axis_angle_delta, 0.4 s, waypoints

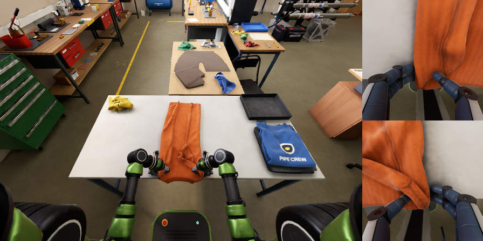R 377 -121 19, -1 6 -100, -1 -100 -6, 39, tips 0 -29 145, 12 28 147, -12 28 146. L 379 126 18, 0 -5 -100, 0 -100 5, 39, tips 0 28 145, 12 -28 146, -12 -27 146. Base. Head 0 52. Camera 107 0 867, 62 0 -78, 0 -100 0

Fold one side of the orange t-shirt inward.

right position: 0.1 0.2 -0.1; gripper: 2.7; thumb: 0.0 0.7 0.0; index: 0.0 -0.7 0.0; middle: 0.0 -0.6 0.0
left position: 0.0 -0.2 -0.2; rotation: 0.60 0.80 -0.01 0.1; gripper: 2.8; thumb: 0.0 -0.6 0.0; index: 0.0 0.5 0.0; middle: 0.0 0.5 0.0
base: 0.0 0.0 0.0
head: 0.0 0.1
